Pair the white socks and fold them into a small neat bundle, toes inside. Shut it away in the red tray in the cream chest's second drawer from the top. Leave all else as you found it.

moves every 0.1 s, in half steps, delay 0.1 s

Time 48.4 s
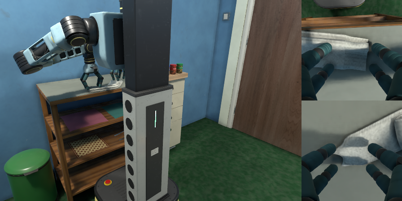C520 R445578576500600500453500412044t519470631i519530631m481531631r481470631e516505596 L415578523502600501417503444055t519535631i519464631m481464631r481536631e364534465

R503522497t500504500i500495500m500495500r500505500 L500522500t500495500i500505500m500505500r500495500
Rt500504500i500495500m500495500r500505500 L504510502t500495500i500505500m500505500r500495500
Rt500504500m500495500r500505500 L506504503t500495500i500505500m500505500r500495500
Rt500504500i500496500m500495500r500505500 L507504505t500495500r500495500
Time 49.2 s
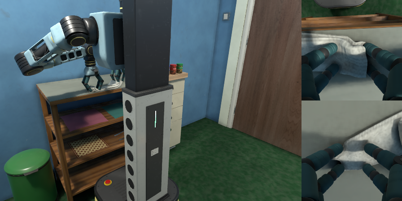C520 R445581575500600499453499412029t519480631i519526631m481525631r481480631e516507596 L415581524503600502417503444035t519523631i519472631m481472631r481528631e365535466

Rt500504500m500499499r500504500 L508504503t500495500r500494500
Rt500504500r500504500 L510504505t500495500r500494500
Rt500504500r500504500 L511504506t500495500
Rt500504500r500504500 L511504506t500495500r500493499
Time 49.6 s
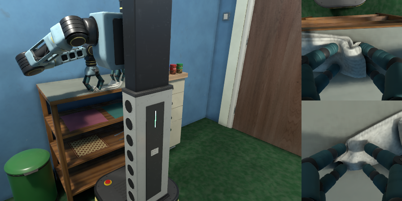C520 R445581575500600499453499412025t519485631i519526631m481525631r481485631e516507596 L416581524502600502417503444029t519517631i519473630m481473631r481527632e365536467

Rt500504500m500501500r500504500 L511504506t500495500
R501504501t500504500r500504500 L511504506t500495500
Rt500504500r500504500 L511504506t500495500r500493500
Rt500504500r500502500 L511502506t500495500r500494500
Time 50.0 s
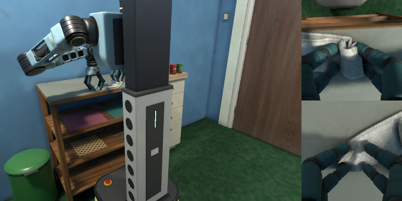C520 R445581575500600499453499412020t519490631i519526631m481525631r481489631e516507596 L417581525502600502417503444022t519512631i519473630m481473630r481523631e366536468

Rt500504500r500499500 Lt500495500r500494500
Rt500504500 L507502502t500494500r500493499
Rt500504500 Lt500494500r500493499
R503504500t500505500i500499499 Lt500494500r500494500
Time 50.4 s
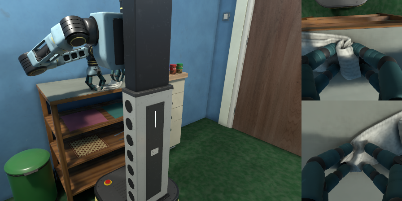C520 R445581575500600499453499412016t519495631i519526631m481526631r481489631e516507596 L418581526502600502417503444016t519505631i519473630m481473630r481517631e366536469

Rt500505500 Lr500495500
Rt500510494i500480494m500482495r500517492 Lr500495500
Rt500520486i500462484m500464484r500534479 Lr500494500
Rt500526479i500453471m500454471r500541466 Lr500494500
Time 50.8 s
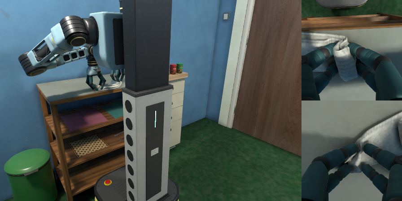C520 R445581575500600499453500412001t519503628i519520629m481519629r481496628e516507596 L418581526503600502417503444012t519501632i519473630m481473630r481511631e366536469

Ri500458473m500462475r500533472 Lr500495500
Ri500459473m500463475 Lr500494500
Lr500494500
Rr500533471 Lr500494500
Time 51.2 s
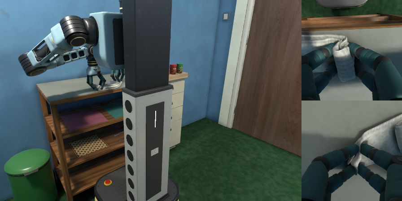C520 R445582575500600500453500412000t519503628i519518629m481515628r481499627e516507596 L418581526503600502417503444012t519501632i519473630m481473630r481505631e366536469

Lt500494497i500507499m500508499r500492496
Lt500483489i500527491m500527491r500476484
Lt500474480i500542478m500542478r500465468
Lt500475479i500543474m500542474r500466466
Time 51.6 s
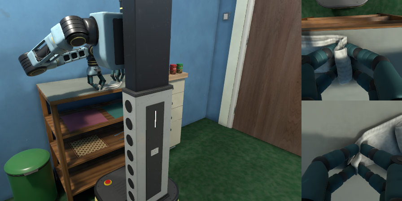C520 R445582575500600500453500412000t519503628i519518629m481515628r481499627e516507596 L418581526503600502417503444002t519496629i519478629m481479629r481497628e366537469

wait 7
R501488499 L499498499
R503476494e501484501 L497494497500502500500
R504458480 L497494497503502494500
R503446465 L499494496508500488500
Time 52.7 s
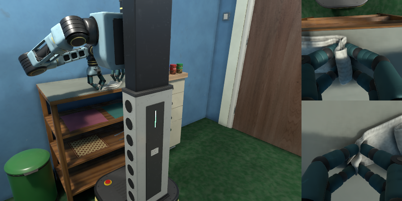C520 R445580575500600500453500412000t519503628i519518629m481515628r481499627e516506596 L418581526503600502417503444001t519496629i519478629m481480629r481496628e366536469

R501444453494492505500 L499496496512500484500
R498450448487480509500 L499498496514500479500
R495460447479468516500 L497500497514500479500r500467467
R493468447472458520500 L499498499514500479500
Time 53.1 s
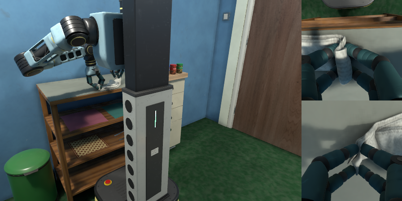C520 R445572569498600497456497410000t519503628i519518629m481515628r481499627e517503596 L418580526510599507418512445001t519496629i519478629m481480629r481496628e364536463

R488476446468454524500 L499498499514500479500
R487484444468452524500 L499498499514500479500
R483494440468454524500 L499500496514500479500
R482504438469454523500 L499500496515500478500
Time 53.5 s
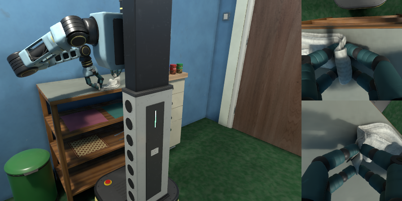C520 R443568560489597480480478404000t519503628i519518629m481515628r481499627e521505596 L418580526522597514420526446001t519496629i519478629m481480629r481496628e363535455

R480516442474462519500e492526500 L499500496515500478500
R482526451479470516500t499523482e482524498 L499500499515500481500
R488532463488482511500 L499498499509500486500t500476480
R493534474
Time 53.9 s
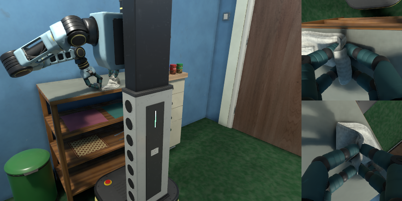C520 R440569550486592463505463407000t519503628i519518629m481515628r481500627e519509596 L418580526533592522424540449001t519495628i519478629m481480629r481496628e362533447

R498526486497496503500
hold
hold
hold
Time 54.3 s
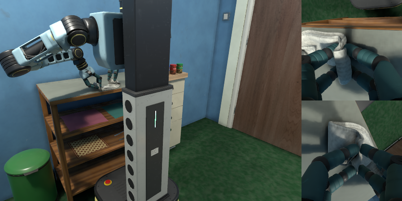C520 R439574547485590459510460409000t519503628i519518629m481515628r481500627e518511596 L418580526536590524425543450001t519495628i519478629m481480629r481496628e362532445

L501500499
R501500499
hold
hold
hold
R501500499
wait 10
Rt499519485i500462477m500466479r500529477
R502498496t499504495i500476490m500479491r500512492
Rt499486503i500493500m500496501r500491503
R500498494t499482503i500499502m500501502r500484504
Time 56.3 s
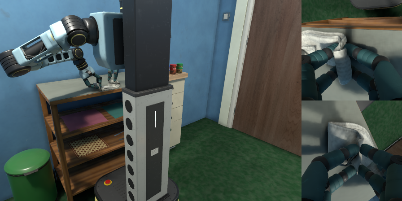C520 R439574547485590459510460409000t519502628i519517629m481515629r481499627e518511596 L418580526536590524425543450001t519495628i519478629m481480629r481496628e362532445

R498496491t500481503m500502502r500483504
R498496486t500489502i500504502r500486503
R494496476t500497501r500495501
R490498468t500501500
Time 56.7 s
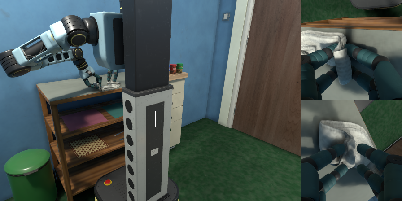C520 R439574546485590459510460409017t519482631i519516631m481516631r481483631e517511596 L418580526536590523425543450001t519495628i519478629m481480629r481496628e362532445

R486498461r500502500
R486498458
R486498458
R488496460 L503496500
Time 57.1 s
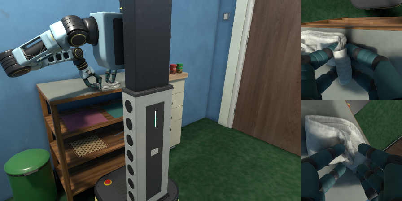C520 R437574541485590459510460409017t519483631i519516631m481516631r481483631e513512595 L418580526536590523425543450001t519495628i519478629m481480629r481496628e362532445

R494478476 L508480503
R501456499 L515462508
R515432535 L526446514501498501500
R529418568 L536438519500494500500
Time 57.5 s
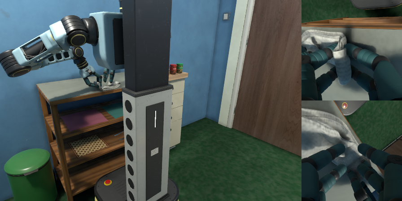C520 R435571536485590459510460409017t519483631i519516631m481516631r481483631e510512595 L419578526536590524425543450001t519495628i519478629m481480629r481496628e362532446

R549426596507490499500e576458504 L548440526500480500500
R566442613516480499500e582458498 L558448531500466500500
R576462622523468498500e581464494 L565458536501456499500
R583474624528462498500e580470490 L568466539501450499500
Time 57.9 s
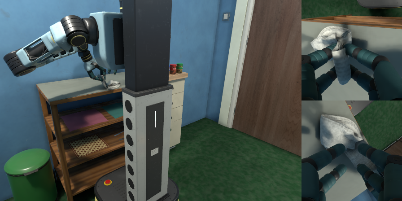C520 R441559550487591462514463408017t519483631i519516631m481516631r481484631e521505596 L425568530534590527430543443001t519495628i519478629m481480629r481496628e363534455

R588482626531460496500 L562482541501444499500
R589484624533458497500 L553496544500438500500
R590486626534458496500 L542512543503440500500
R590486626534458496500 L534524540503448500500
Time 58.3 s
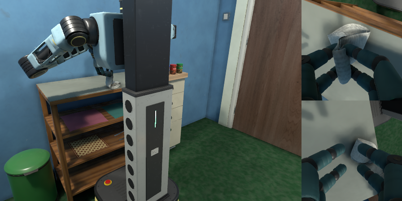C520 R455556570493596474533478408017t519483631i519516631m481516631r481484631e534501594 L435565537524590535449543425001t518495628i519478629m481480629r481496628e368539469

R589486622534460496500 L524534532503464500500
R584486616531462496500 L514538525
R572488597526468496500 L506528513500492500500
R555492575521474497500 L503516506
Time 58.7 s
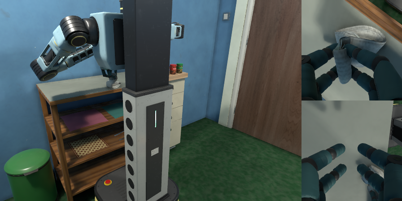C520 R468554590498600491553493415017t519483631i519516631m481516631r481484631e546500589 L439570544515590541468543416001t518495628i519478629m481480629r481496628e374544476

R533494545
hold
R507498507
hold
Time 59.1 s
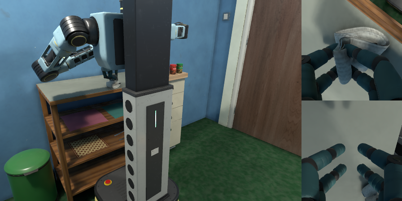C520 R475553600499600499562500421017t519483631i519516631m481516631r481484631e551500587 L439572545515590541469543415001t518495628i519478629m481480629r481496628e375545476

hold
hold
hold
hold
R499498496
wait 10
Rt500488500i500512500m500512500r500488500 Lt501480484i500539478m500538479r500471473
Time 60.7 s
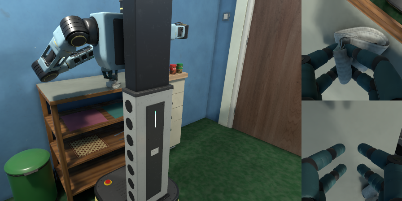C520 R476553601500600500562500421017t519483631i519516631m481516631r481484631e551500587 L439572545515590541469543415001t518495628i519478629m481480629r481496628e375545476

Rt500479500i500522500m500522500r500478500 L500498500t501496494i500527490m500525490r500489489
Ri500520500 L500496500t500517502i500509500m500507500r500514502
L501496501t500523503i500501502m500500502r500523503
L503494506t500523503m500497502r500524503
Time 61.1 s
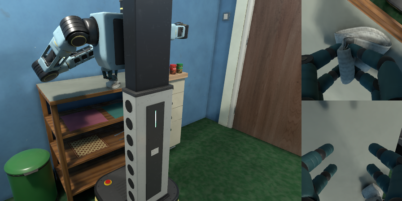C520 R476553601500600500562500421054t519464631i519535631m481535631r481465632e551500587 L439571545515590541469543415005t518505629i519484629m481484629r481503628e375545476

L505494512i500495502r500519502
Rr500499500 L508494520t500504500r500507501
L513496529t500499500i500499500m500499500r500500501
L514498536t500496499i500506499m500505499r500494499
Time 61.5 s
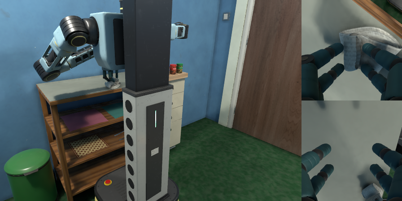C520 R476553601500600500562500421059t519462631i519538631m481538631r481462631e551500587 L440571547515590540469543415026t518522631i519480631m481480631r481523631e376545479

L517498539t500491497i500514495m500514495r500486495
L517500539t500499500i500499500m500499500r500499500
L515500538r500503501
L515498538
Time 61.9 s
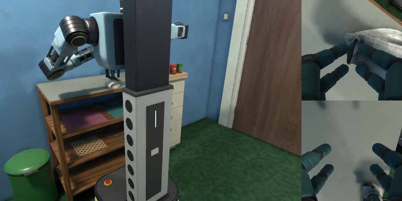C520 R476553601500600500562500421060t519462631i519538631m481538631r481462631e551500587 L443571554515590540469543415015t518517630i519486629m481486629r481515629e379545484

L515494538m500496501
L511476530
L503454519500502500500
L474432502500514503500
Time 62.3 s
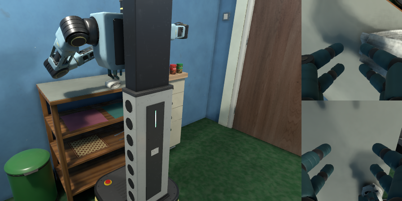C520 R476553601500600500562500421060t519462631i519538631m481538631r481462631e551500587 L445569560515590540469543415023t518520631i519480631m481480631r481520631e382544489

L441424483497528508500
L403438464495544513500
L373460450494556517500
L357478441491564519500
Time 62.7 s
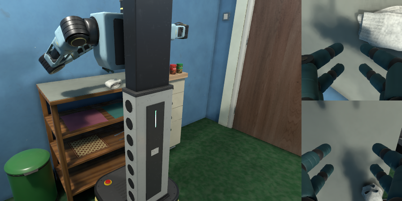C520 R476553601500600500562500421060t519462631i519538631m481538631r481462631e551500587 L435559557517592536454540421023t518520631i519480631m481480631r481520631e377538489

L349486435491568519500
R500498497 L347488433489570521500
L347488433489570521500
L346490435489570521500
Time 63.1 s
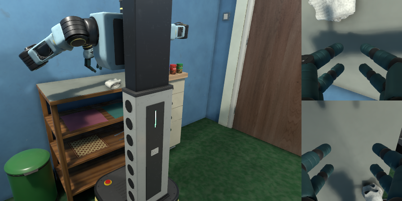C520 R475553601500600500562500421060t519462631i519538631m481538631r481462631e551500587 L412556547518595525424530442023t518520631i519480631m481480631r481520631e365531475

L345490433490570522500
L345490433490570522500
L346490432490570522500
L347490433489570521500
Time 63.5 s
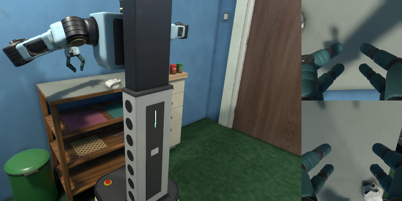C520 R475553601500600500562500421060t519462631i519538631m481538631r481462631e551500587 L387555537514598514405518475023t518520631i519480631m481480631r481520631e359524461

L347490433489570521500e488458446
L353490434489568521500e491458451
L361492437489564521500
L382494445492552518500
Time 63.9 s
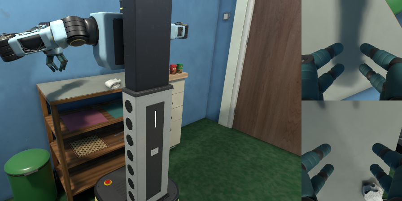C520 R475553601500600500562500421060t519462631i519538631m481538631r481462631e551500587 L363553527507600505401507512023t518520631i519480631m481480631r481520631e356518451

L410494458494540514500
L443496473495526510500
hold
hold
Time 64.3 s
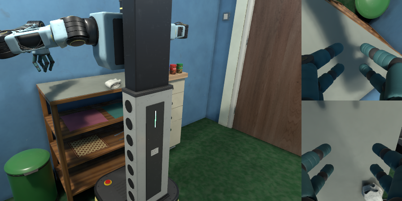C520 R475553600500600500562500421060t519462631i519538631m481538631r481462631e551500587 L349552521501600500406501533023t518520631i519480631m481480631r481520631e356514446

hold
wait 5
R503498500
hold
hold
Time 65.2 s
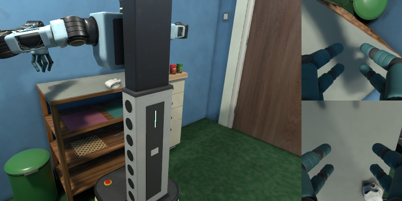C520 R475553601500600500562500421060t519462631i519538631m481538631r481462631e551500587 L348553520500600500406500534023t518520631i519480631m481480631r481520631e356514446

R501500499
hold
hold
B499498500
B498493500
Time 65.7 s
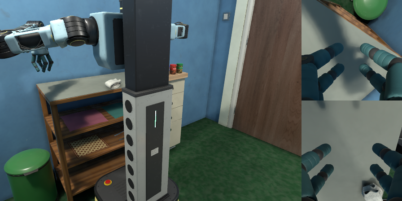C520 R476553601500600500562500421060t519462631i519538631m481538631r481462631e551500587 L348553520500600500406500534023t518520631i519480631m481480631r481520631e356514446

B497485500
B495476500
L507496502 B492468500
B490460500
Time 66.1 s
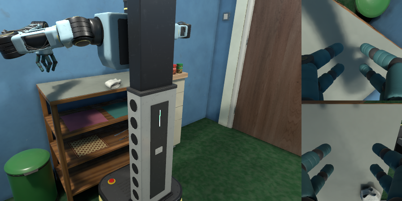C520 R482553604500600500562500421060t519462631i519538631m481538631r481462631e556500589 L354553523500600500406501534023t518520631i519480631m481480631r481520631e362514449

B489454500
B488448500
B487444500
B486439500
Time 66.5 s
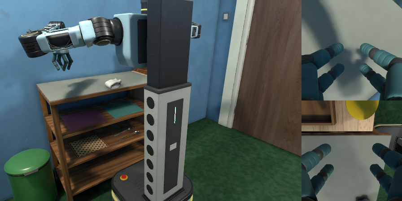C520 R502553613500600500562500421060t519462631i519538631m481538631r481462631e575500598 L374553532500600500406500534023t518520631i519480631m481480631r481520631e380514457

B485436500
B484433500
B484432500
B484431500
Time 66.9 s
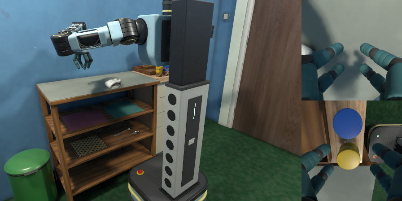C520 R528553625500600500562500421060t519462631i519538631m481538631r481462631e600500610 L401553545500600500406500534023t518520631i519480631m481480631r481520631e405514469

B484432500
B484433501
B484436501
B485440500
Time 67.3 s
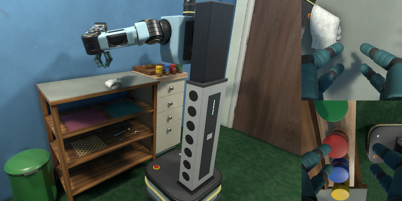C520 R556553639500600500562500422060t519462631i519538631m481538631r481462631e628500623 L428552558500600500406500534023t518520631i519480631m481480631r481520631e433514482

B487444500
B488449500
B489455500
B491462500
